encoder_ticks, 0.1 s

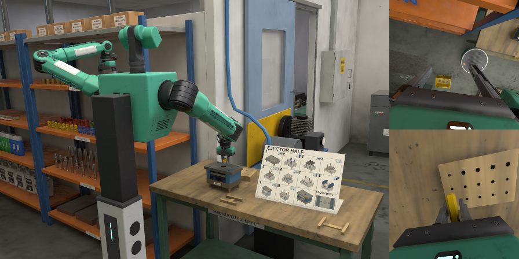R joints 56 9 -73 49 -125 71 33, 712 -81 78, 8 1 -100, 12 -99 0, 25. L joints 42 123 -18 120 125 -100 17, 301 504 642, 0 0 -100, 0 -100 0, 110. Torso joints 867. Base. Camera -1069 -1122 773, 79 57 -22, 58 -82 -4
2686,2152,1215,2603,628,2861,2419,25,2522,3442,1843,3417,3473,910,2238,110,867,0,0,2048

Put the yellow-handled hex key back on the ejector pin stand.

2697,2170,1217,2646,632,2888,2436,25,2522,3442,1843,3418,3473,910,2238,110,867,0,0,2048
